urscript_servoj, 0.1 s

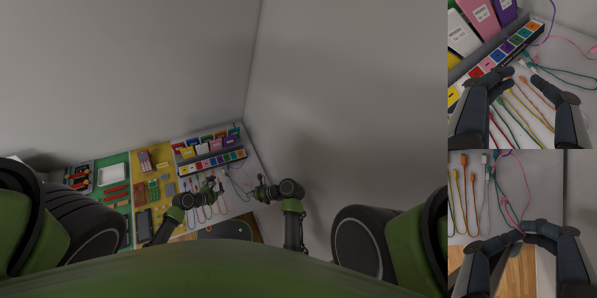R joints 6 -31 124 44 -96 57, 305 -146 134, 32 13 -94, 38 -92 0, 0, tips 0 -5 129, 12 5 130, -12 7 131. L joints -20 -35 112 52 -51 32, 346 54 113, 74 -26 -62, -47 -86 -21, 25, tips 0 22 145, 12 -21 146, -12 -20 146. Torso joints 816. Base. Head 3 62. Camera 95 3 953, 47 2 -88, 5 -100 0
servoj([0.1081, -0.5477, 2.1566, 0.7665, -1.6699, 0.9945]) # right
rq_move(255) # right
set_thumb([0.000, -0.005, 0.129]) # right
set_index([0.012, 0.005, 0.130]) # right
set_middle([-0.012, 0.007, 0.131]) # right
servoj([-0.3501, -0.6084, 1.9533, 0.9083, -0.8879, 0.5644]) # left
rq_move(203) # left
set_thumb([0.000, 0.022, 0.145]) # left
set_index([0.012, -0.021, 0.146]) # left
set_middle([-0.012, -0.020, 0.146]) # left
set_torso([0.816])
set_base([0.000, 0.000, 0.0000])
set_head([0.0486, 1.0798])

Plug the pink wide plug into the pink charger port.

servoj([0.1981, -0.6392, 2.2295, 0.7862, -1.6734, 0.8973]) # right
set_thumb([0.000, -0.002, 0.128]) # right
set_index([0.012, 0.003, 0.129]) # right
set_middle([-0.012, 0.003, 0.129]) # right
set_index([0.012, -0.021, 0.147]) # left
set_middle([-0.012, -0.021, 0.147]) # left
set_head([0.0476, 1.0794])
